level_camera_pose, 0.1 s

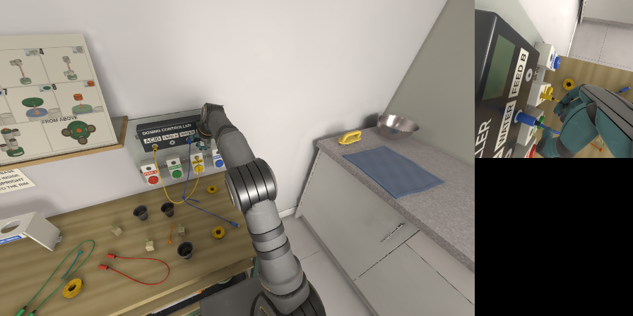R -182 430 607, -85 44 30, 49 86 11, 16, tips 14 20 90, 14 59 91, 5 37 63. Base. Head -20 40. Camera 744, 0 64 77, 100 0 0
R454608402415544530549586511016t500500500i500500500m500500500 B500500500 E500500

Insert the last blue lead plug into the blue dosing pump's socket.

R456607400416545529549586511016i500501500
